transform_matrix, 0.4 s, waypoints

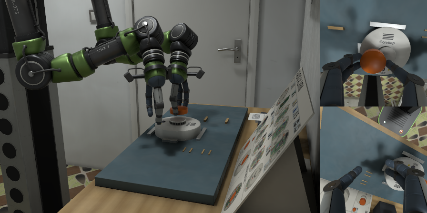R 468 -151 133, 0 0 -100, -51 86 0, 53, tips 0 -35 146, 12 35 147, -12 35 146. L 481 29 104, 1 -1 -100, -1 -100 0, 53, tips 0 35 145, 12 -35 146, -12 -35 146. Base. Camera 797 -1022 431, -33 90 -28, 94 33 -3
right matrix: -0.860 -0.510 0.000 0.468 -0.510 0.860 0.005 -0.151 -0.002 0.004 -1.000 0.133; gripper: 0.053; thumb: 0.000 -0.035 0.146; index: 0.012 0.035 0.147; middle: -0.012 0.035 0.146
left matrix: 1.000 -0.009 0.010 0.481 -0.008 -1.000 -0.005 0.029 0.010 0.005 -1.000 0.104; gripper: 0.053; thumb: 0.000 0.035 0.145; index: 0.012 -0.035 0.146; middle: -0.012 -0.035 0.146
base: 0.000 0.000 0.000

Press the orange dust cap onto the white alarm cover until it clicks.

right matrix: -0.863 -0.505 0.000 0.466 -0.505 0.863 0.000 -0.165 0.000 0.000 -1.000 0.132; middle: -0.012 0.034 0.147
left matrix: 1.000 -0.012 0.014 0.488 -0.012 -1.000 -0.016 -0.008 0.015 0.016 -1.000 0.097; gripper: 0.038; thumb: 0.000 0.029 0.144; index: 0.012 -0.030 0.145; middle: -0.012 -0.029 0.146
